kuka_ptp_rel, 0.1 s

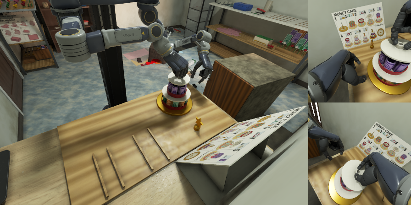R joints 3 91 -88 85 63 -60 68, 483 168 204, -8 25 -97, 90 44 3, 6, tips 16 32 123, 16 61 124, 7 44 63, -10 42 56, -22 41 51. L joints 73 37 -49 101 62 -85 5, 481 307 139, 4 -47 -88, -100 0 -4, 27, tips 15 -18 125, 15 -76 126, 6 -44 74, -10 -41 66, -21 -39 60. Torso joints 521. Base. Camera 946 -282 607, -60 40 -69, 52 85 5

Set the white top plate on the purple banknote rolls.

R: PTP_REL {A1 -0.05, A2 -0.07, A3 -0.05, A4 -0.06, A5 -0.08, A6 0.06, A7 0.02}
R: GRIP(0.0)
L: GRIP(27.0)
